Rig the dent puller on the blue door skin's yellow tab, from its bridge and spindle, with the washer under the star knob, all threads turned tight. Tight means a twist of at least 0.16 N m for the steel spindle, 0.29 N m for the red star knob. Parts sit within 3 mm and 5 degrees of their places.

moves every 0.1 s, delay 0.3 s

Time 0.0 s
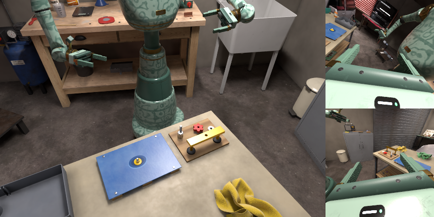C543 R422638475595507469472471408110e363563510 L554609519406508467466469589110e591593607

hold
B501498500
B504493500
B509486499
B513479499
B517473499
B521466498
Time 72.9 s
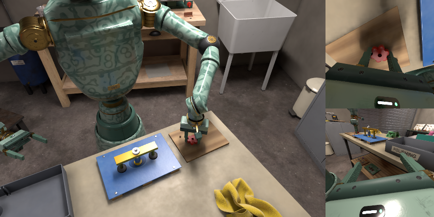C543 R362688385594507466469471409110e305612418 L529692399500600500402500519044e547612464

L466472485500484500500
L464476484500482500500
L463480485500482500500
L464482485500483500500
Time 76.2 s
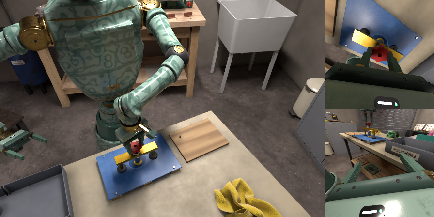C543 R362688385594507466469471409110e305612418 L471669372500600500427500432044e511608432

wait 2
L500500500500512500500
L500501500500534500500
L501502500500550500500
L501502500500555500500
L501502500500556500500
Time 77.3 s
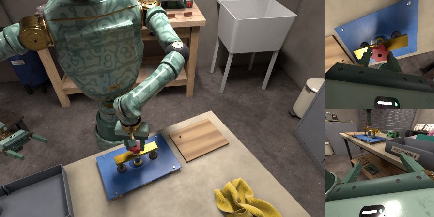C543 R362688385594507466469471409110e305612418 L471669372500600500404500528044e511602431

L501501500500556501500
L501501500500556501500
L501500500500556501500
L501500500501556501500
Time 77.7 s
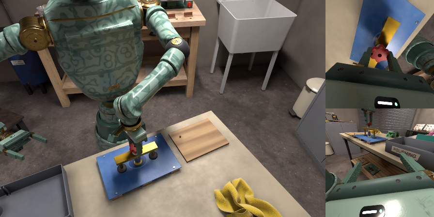C543 R362688385594507466469471409110e305612418 L471669372500600500455500589044e511598430

L501500500501556500500
L501501500501556501500
L501500500501556500500
L501500500501556500500
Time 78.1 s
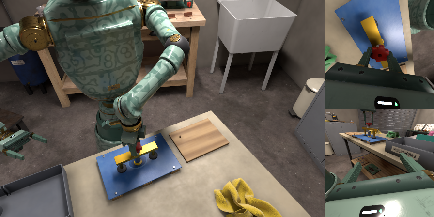C543 R362688385594507466469471409110e305612418 L471669372500600500535500594044e511595430

L501501500501555500500
L501501500501544500500
L501501500500522500500
hold
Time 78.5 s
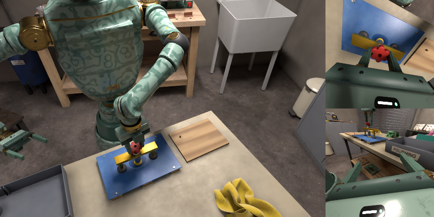C543 R362688385594507466469471409110e305612418 L471669372500600500592500539044e510593429

hold
L501498500500500500500
L501497500
hold
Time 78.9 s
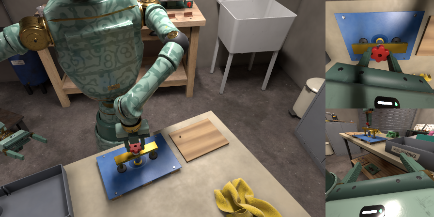C543 R362688385594507466469471409110e305612418 L471669372500600500598501520044e510592429

hold
hold
L500499501500500500500
hold
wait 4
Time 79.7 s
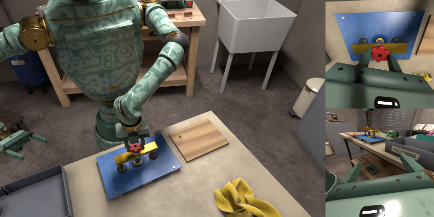C543 R362688385594507466469471409110e305612418 L471669372499600500598501520044e510592429

hold
hold
L500499501500500500516
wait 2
L500500500
L500500500500494500500
L500499500501475500500
L501498500501456500500
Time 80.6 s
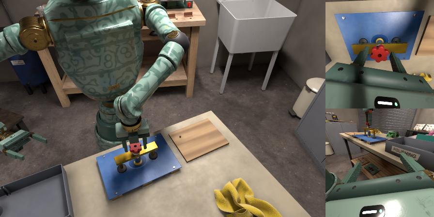C543 R362688385594507466469471409110e305612418 L471669372499600500598501520060e510592429

L501498500500446500500
L501499500500445499500
L500500501500445499500
L499500501500445500500
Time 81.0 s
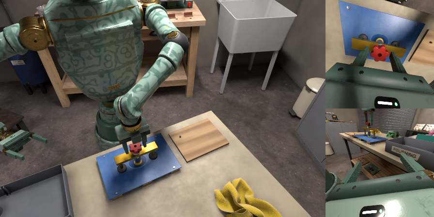C543 R362688385594507466469471409110e305612418 L471669372499600500574500567060e510593429

L500500500500446500500
L500500500500445500500
L500500500500445499500e501509501
L500500501500445499500
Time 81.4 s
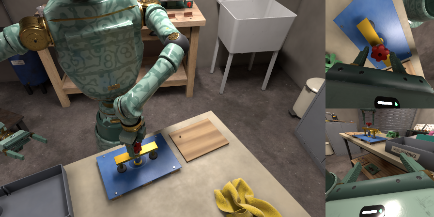C543 R362688385594507466469471409110e305612418 L471669372499600501513500599060e510595429

L501500501500445499500
L500500501500446500500
L500500500499445500500
L500500500500445499500
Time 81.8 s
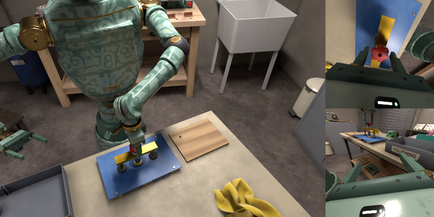C543 R362688385594507466469471409110e305612418 L471669372500600501437499578060e511598430

L500500501500445499500
L499500501500445499500
L500500500500446500500
L500500500500446500500
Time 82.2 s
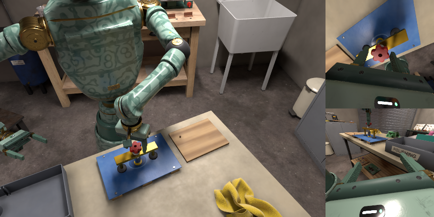C543 R362688385594507466469471409110e305612418 L471669372499600501400499508060e511601430

L500499500500445499500e499511502
L499500501500445499500
L499500501500445500500
L500500500500445500500
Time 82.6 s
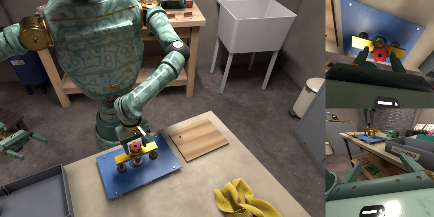C543 R362688385594507466469471409110e305612418 L471669372499600500425500434060e511604431

L500500500500445499500
L500500501500445499500
L500500501500445500500
L500500501500450500500
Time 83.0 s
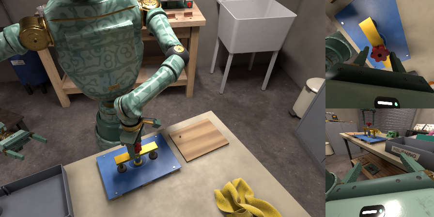C543 R362688385594507466469471409110e305612418 L471669372500600500506500400060e511609432

L500500500500470500500e499500500
L500500500500490500500
hold
L500499501500500500460
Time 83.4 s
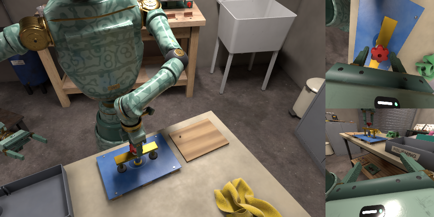C543 R362688385594507466469471409110e305612418 L471669372499600500564500423060e510611433

L500499501500500500460
L500499500500500500460
L500499500500500500490
L500499500500506500490
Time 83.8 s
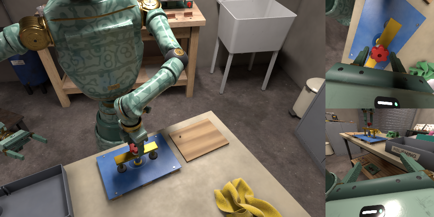C543 R362688385594507466469471409110e305612418 L471669372499600500567500426044e511611432

L500500500500525500490
L500500500500544500500
L500500500500553500500
L500500500500555500500
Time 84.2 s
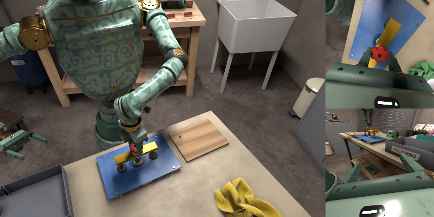C543 R362688385594507466469471409110e305612418 L471669372500600500561501421044e511610432

L500500500500555501500
L500500500500555501500
L500500500500555501500
L500500500500554501500
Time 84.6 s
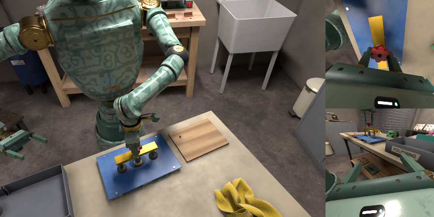C543 R362688385594507466469471409110e305612418 L471669372500600500489500401044e511605431

L500500500500554501500
L500500500500555500500
L501500500500555500500
L501500500500556501500
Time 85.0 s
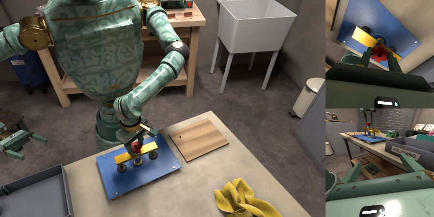C543 R362688385594507466469471409110e305612418 L471669372500600500421500439044e511601431

L501500500500555501500
L501500500500554501500e500497499
L501500500500555501500
L501500500501556501500
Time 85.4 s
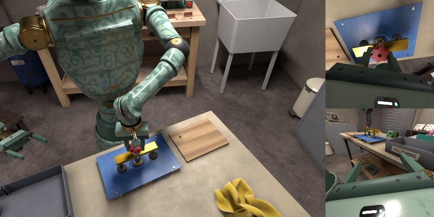C543 R362688385594507466469471409110e305612418 L471669372500600500403500525044e511598430

L501500500501555501500
L501500500501554501500
L501500500501555501500
L501500500501555501500
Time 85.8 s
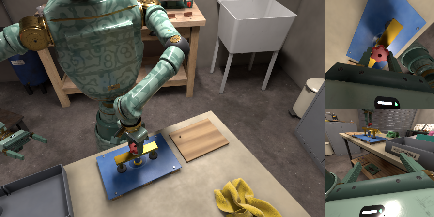C543 R362688385594507466469471409110e305612418 L471669372500600500442500582044e511596430

L501500500501555500500
L501500500501555500500
L501500500501555500500
L501500500501555500500
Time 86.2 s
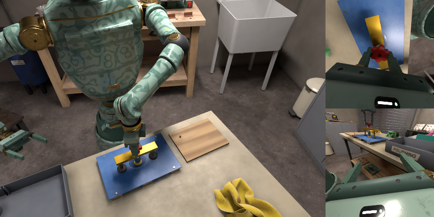C543 R362688385594507466469471409110e305612418 L471669372500600500519501598044e510594429

L501500500501555500500
L501500500501550500500
L501500500501530500500
L501500500501511500500
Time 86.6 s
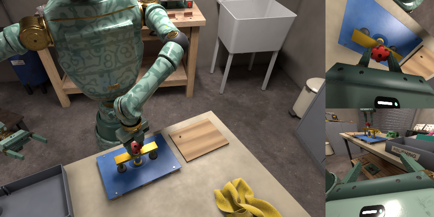C543 R362688385594507466469471409110e305612418 L471669372499600500584501554044e509592429

hold
hold
L501499500501499500516
hold
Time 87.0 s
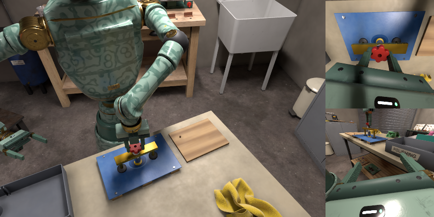C543 R362688385594507466469471409110e305612418 L471669372499600500598501520044e509591429

hold
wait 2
L500500501
L500500501500495500500
L500500501500475499500
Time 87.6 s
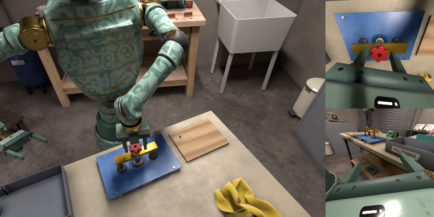C543 R362688385594507466469471409110e305612418 L471669372499600500598501520060e509591429

L500500500500456499500e501505501
L500500500500446500500
L500499501500445500500
L500499501500445500500
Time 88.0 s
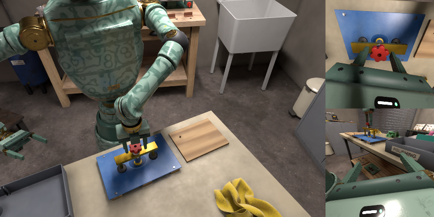C543 R362688385594507466469471409110e305612418 L471670372500600500591500542060e509592429

L500500500500445499500
L500500500500445499500
L499499501500445500500
L500499501499445500500
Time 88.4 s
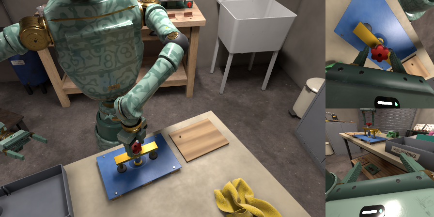C543 R362688385594507466469471409110e305612418 L471669372499600501532500595060e510594429

L500500500500445500500e503509502
L500500500500446499500
L500500500500445499500
L500500501500445499500
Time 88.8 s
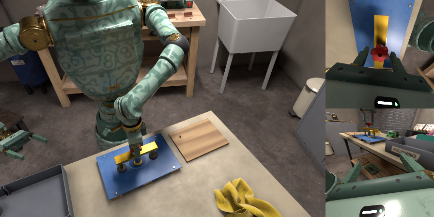C543 R362688385594507466469471409110e305612418 L471669372499600500454500589060e511596430

L500500501500445500500
L501500500500445500500
L500499500500446499500
L500500501500445499500
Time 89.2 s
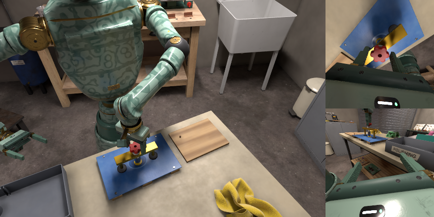C543 R362688385594507466469471409110e305612418 L471670372500600501404500528060e511599430

L499499500500445499500
L500500501500445500500
L500500501500446500500e501512502
L500500501500445499500
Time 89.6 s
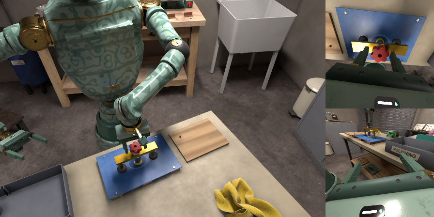C543 R362688385594507466469471409110e305612418 L471670372500600500413500450060e511602430

L500500500500445499500
L499499500500445499500
L500500501500446500500
L500500500500445500500
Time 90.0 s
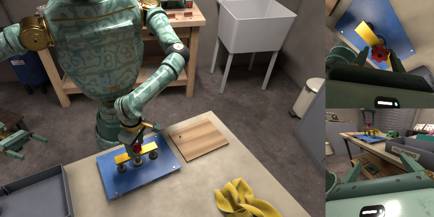C543 R362688385594507466469471409110e305612418 L471669372500600500486500401060e511606431

L500500500500450500500
L499499500500469499500
hold
L500499501500499500500
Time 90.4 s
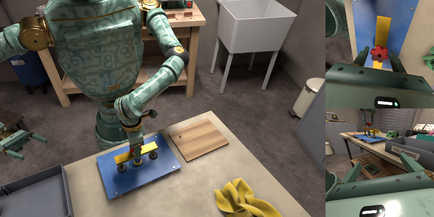C543 R362688385594507466469471409110e305612418 L471670372499600500559501419060e511610432

L501500501500501500460
L501500501500500500460
L500500500500500500460
L500499500500500500490
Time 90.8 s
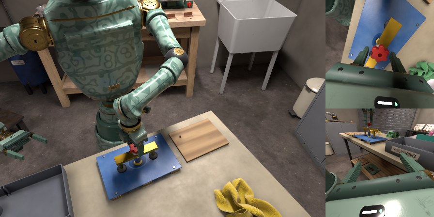C543 R362688385594507466469471409110e305612418 L471669372500600500567500426060e511610432

L500500500500505500490
L500500500500525501490
L500500500500544501500
L500500500500553501500
